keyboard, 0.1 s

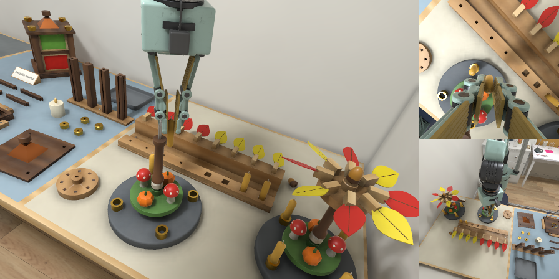R -37 324 507, 2 100 1, 98 -2 21, 15. Camera 512, 9 58 81, 99 -15 0

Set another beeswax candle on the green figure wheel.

> a18 r3 s8 e1 x6
